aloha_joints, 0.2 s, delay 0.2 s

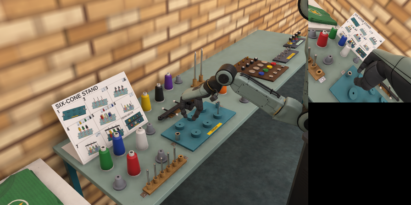R joints -40 -15 131 -1 -74 0, 375 270 984, 7 5 -100, 77 64 9, 8, tips 19 37 148, 21 76 150, 8 52 90, -14 48 79. Torso joints 774. Base. Camera -505 753 1667, 80 -29 -52, -38 -92 -7
[-0.698, -0.254, 2.284, -0.011, -1.297, 0.002, 0.07, 0.019, 0.037, 0.148, 0.021, 0.076, 0.150, 0.008, 0.052, 0.090, -0.014, 0.048, 0.079, 0.774, 0.000, 0.000, 0.000]

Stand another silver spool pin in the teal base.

[-1.021, -0.207, 2.247, -0.223, -1.337, 0.298, 0.07, 0.019, 0.037, 0.148, 0.021, 0.076, 0.150, 0.008, 0.052, 0.090, -0.014, 0.048, 0.080, 0.774, 0.000, 0.000, 0.000]
